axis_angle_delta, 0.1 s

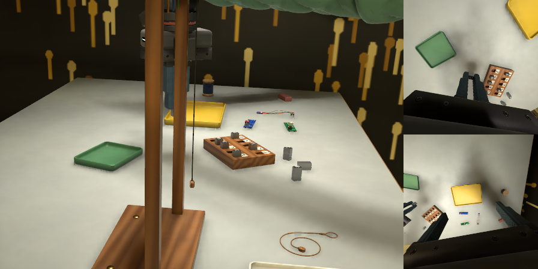R 859 -197 267, 0 0 -100, 0 -100 0, 110. L 867 88 98, -1 0 -100, -90 -44 1, 12. Camera 825 957 317, -1 -95 -30, -100 -1 3

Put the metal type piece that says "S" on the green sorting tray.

right position: 0.0 0.0 0.0; rotation: 0.29 -0.95 -0.11 0.1
left position: 5.2 1.4 -0.5; rotation: 0.13 -0.99 0.03 0.6; gripper: 0.8
